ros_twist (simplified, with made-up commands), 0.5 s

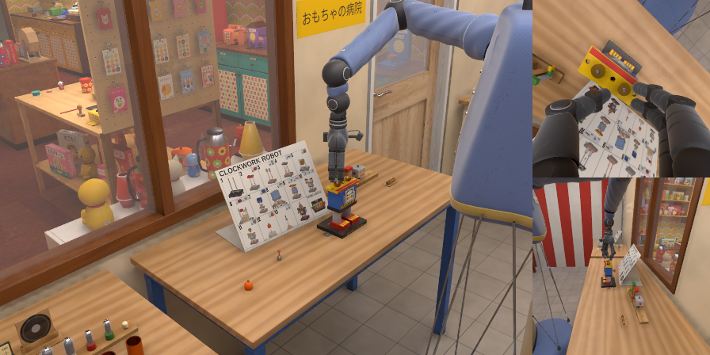R 593 -214 223, 1 -1 -100, -26 96 -1, 34, tips 0 -29 176, 15 28 178, -15 28 178. Base. Camera 19 1373 1000, 43 -80 -42, -89 -46 -5

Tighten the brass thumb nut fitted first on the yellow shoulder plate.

twist: {linear: {x: 0.001, y: 0.007, z: -0.015}, angular: {x: 0.00, y: 0.00, z: 0.02}}
gripper: {position: 0.032}
thumb: {thumb_x: 0.000, thumb_y: 0.003, thumb_z: 0.000}
index: {index_x: 0.000, index_y: 0.000, index_z: 0.000}
middle: {middle_x: 0.000, middle_y: -0.005, middle_z: 0.000}
cmd_vel: {linear: {x: 0.000, y: 0.000}, angular: {z: 0.002}}
